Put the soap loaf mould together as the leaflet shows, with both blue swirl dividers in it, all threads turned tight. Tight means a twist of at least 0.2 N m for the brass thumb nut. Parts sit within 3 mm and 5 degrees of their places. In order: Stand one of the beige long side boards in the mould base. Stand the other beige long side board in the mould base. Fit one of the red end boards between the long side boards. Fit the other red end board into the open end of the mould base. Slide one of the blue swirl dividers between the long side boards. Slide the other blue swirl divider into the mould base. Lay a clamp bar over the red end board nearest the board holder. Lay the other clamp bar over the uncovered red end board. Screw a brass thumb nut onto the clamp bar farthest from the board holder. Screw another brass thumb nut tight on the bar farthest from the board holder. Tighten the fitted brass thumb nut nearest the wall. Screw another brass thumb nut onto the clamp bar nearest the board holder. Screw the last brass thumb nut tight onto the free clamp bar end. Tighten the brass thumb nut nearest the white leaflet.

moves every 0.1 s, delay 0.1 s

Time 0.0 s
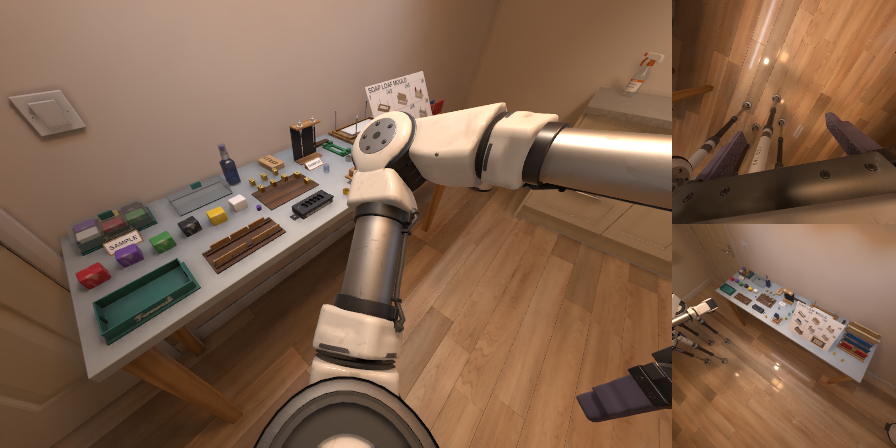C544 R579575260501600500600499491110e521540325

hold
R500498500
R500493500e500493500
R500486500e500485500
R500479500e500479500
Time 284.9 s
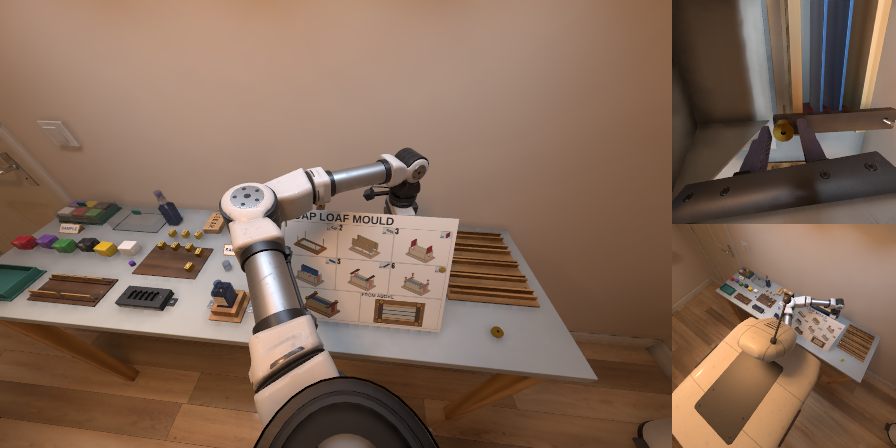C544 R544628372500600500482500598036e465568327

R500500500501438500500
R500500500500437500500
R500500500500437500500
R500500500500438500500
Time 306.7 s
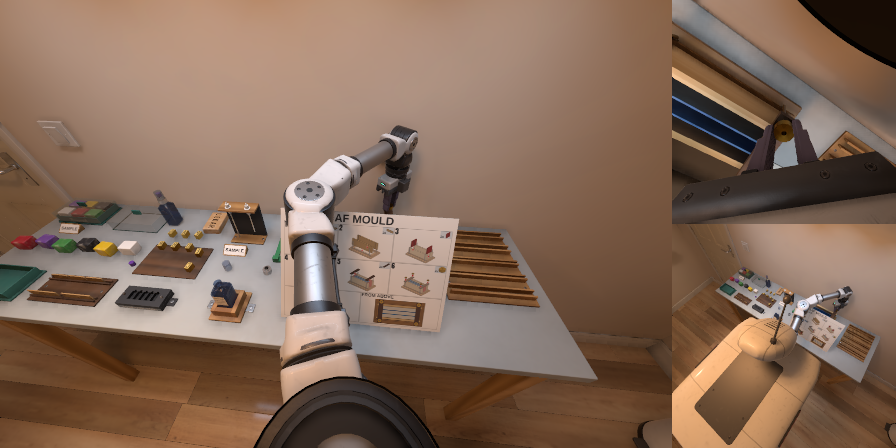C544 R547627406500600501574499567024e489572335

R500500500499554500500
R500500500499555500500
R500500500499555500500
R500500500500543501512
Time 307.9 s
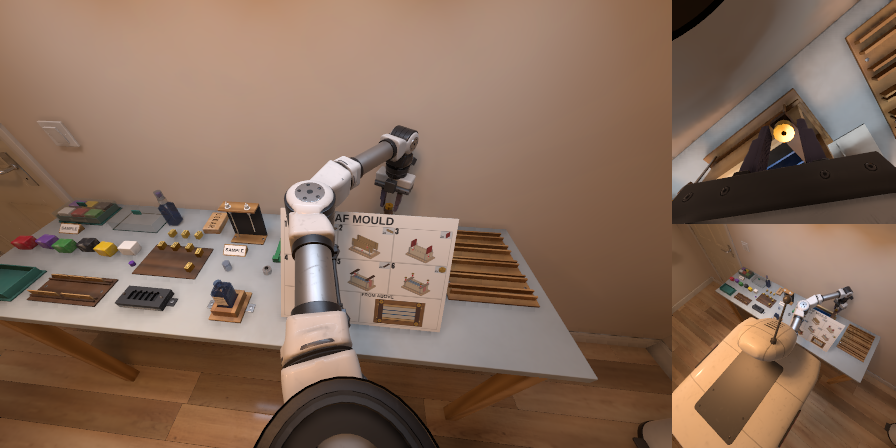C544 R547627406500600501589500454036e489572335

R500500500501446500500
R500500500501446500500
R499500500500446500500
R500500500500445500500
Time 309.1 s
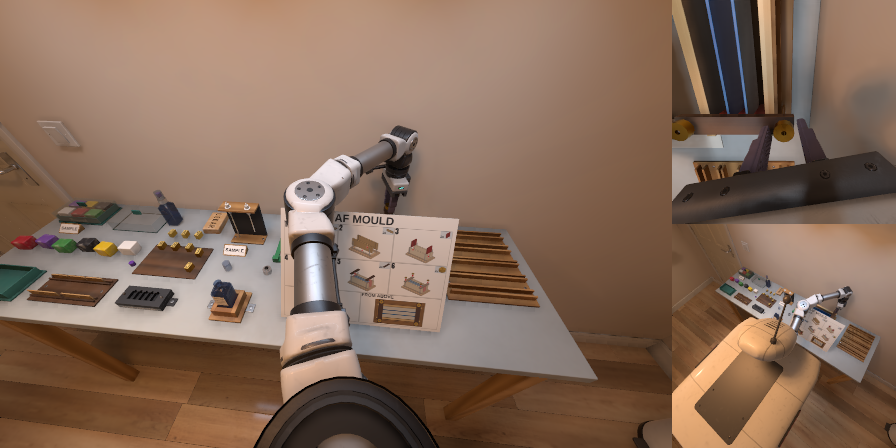C544 R547627406500600501481499598036e489571335

hold
hold
hold
R500500500500512500500
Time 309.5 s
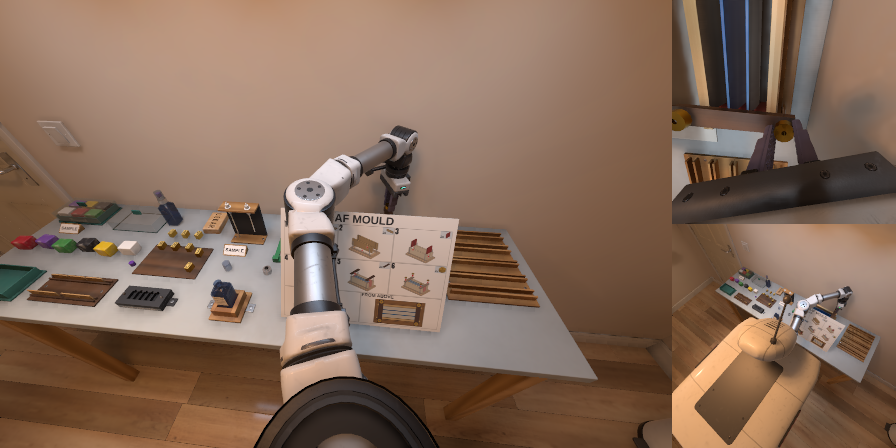C544 R547627406500600501475499597025e489571335

R500500500500533500500
R500500500500549500500
R500500500500554500500
R500500500500554500500
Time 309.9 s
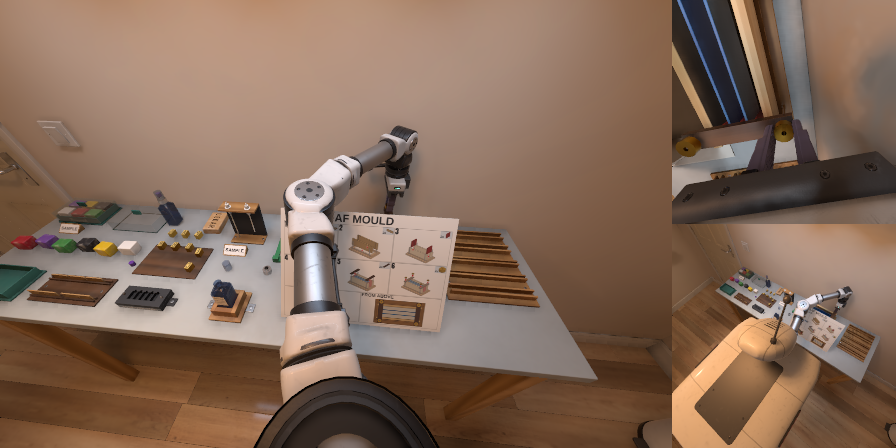C544 R547627406500600501515499599024e489572335

R500500500499554500500
R500500500499555500500
R500500500499555500500
R500500500499554500500
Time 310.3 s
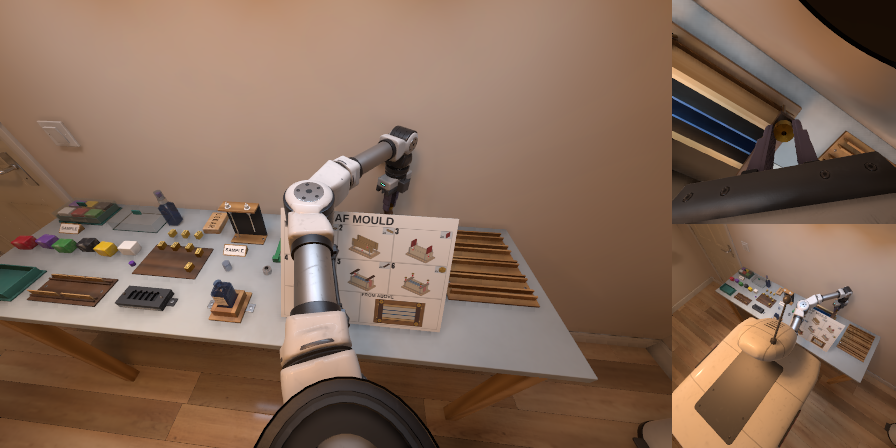C544 R547627406501600501581499559024e489572335

R500500500500554500500
R500500500500555501500
R500500500499555501500
R500500500499543500512
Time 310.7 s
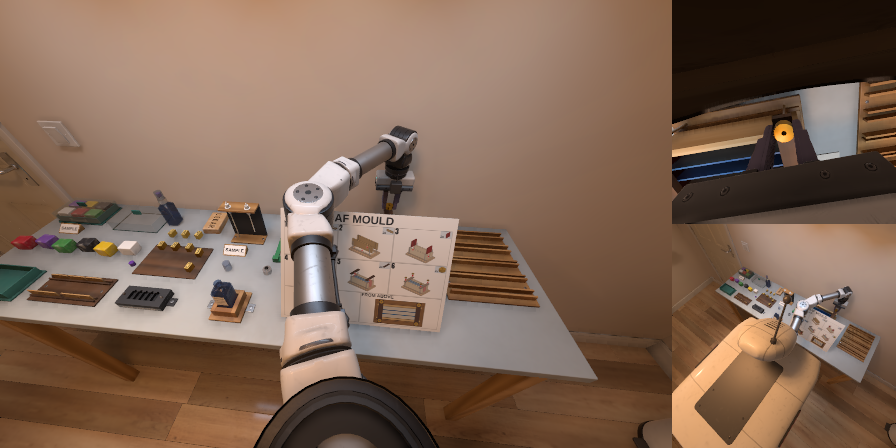C544 R547627406501600501599500485024e489573335

R500500500500522500500
hold
hold
hold
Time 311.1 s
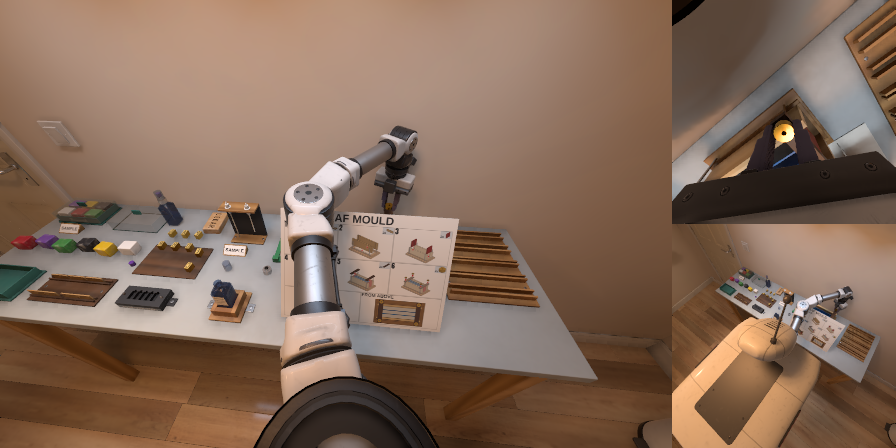C544 R547627406501600501586500448032e489573335

hold
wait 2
R500500500500478501500
R500500500500456501500
R500500499500446500500
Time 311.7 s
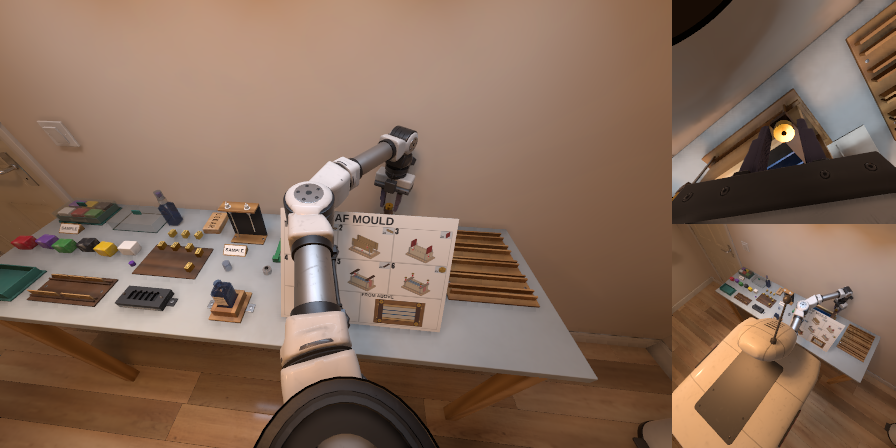C544 R547627406500600501591500458036e489573335

R500500500501446500500
R500500500501446500500
R501500500500446500500
R500500500500445500500
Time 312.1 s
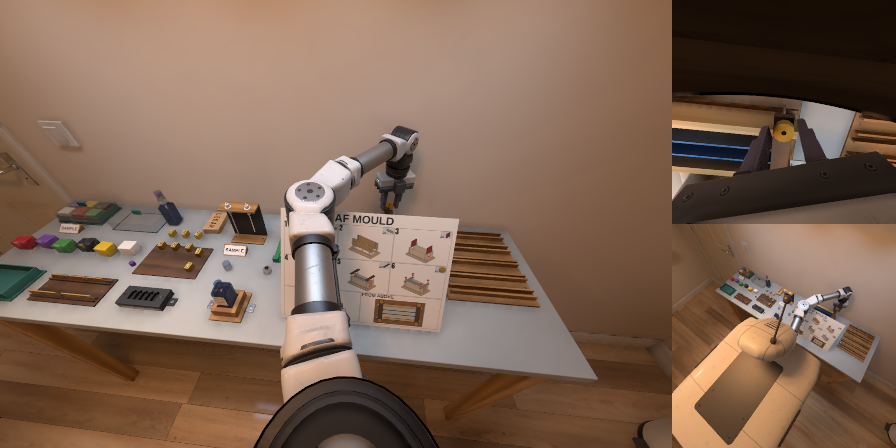C544 R547627406500600501594500534036e489572335

R500500500501445500500
R499500500501446500500
R499500500501446500500
R500500500500446500500
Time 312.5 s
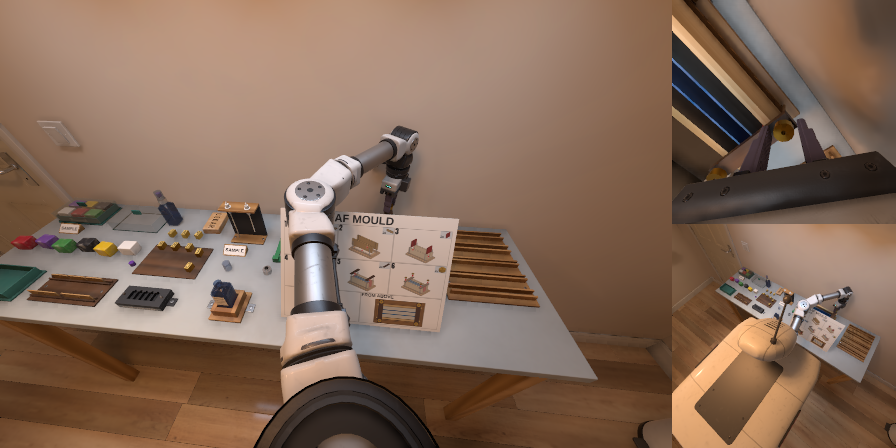C544 R547627406500600501543499590036e489571335

R501500500500449499464
R500499500501467500500
R499499500501487500500
R500500500
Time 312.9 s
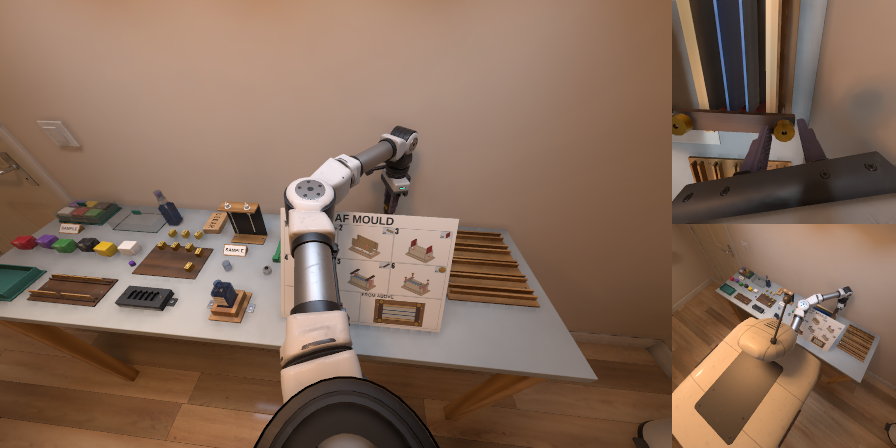C544 R547627405500600501478499597034e489571335

hold
hold
R500501500500504500500
R500501500499522500500
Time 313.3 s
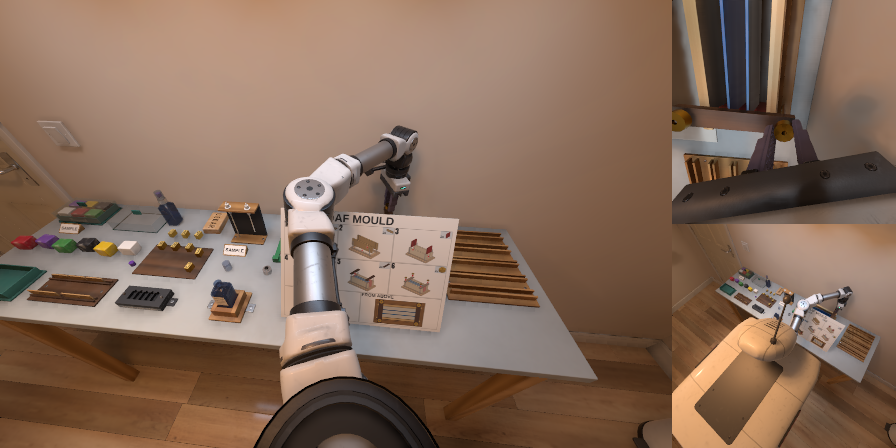C544 R547627406500600501476499597024e489570335

R500501500499542500500
R500501500499552500500
R500501500499554500500
R500501500499554500500
